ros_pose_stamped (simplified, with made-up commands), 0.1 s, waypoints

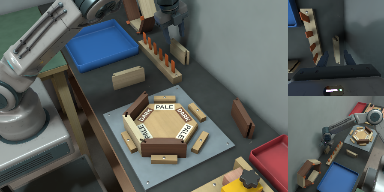R 662 25 81, 18 0 -98, 98 -5 18, 50. Camera 117 -742 654, 34 65 -68, 86 -51 -7
pose: {position: {x: 0.6622, y: 0.0247, z: 0.0811}, orientation: {x: 0.722, y: 0.686, z: 0.064, w: 0.062}}
gripper: {position: 0.0500}

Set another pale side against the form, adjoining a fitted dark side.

pose: {position: {x: 0.6624, y: 0.0204, z: 0.0810}, orientation: {x: 0.721, y: 0.687, z: 0.061, w: 0.065}}
gripper: {position: 0.0492}
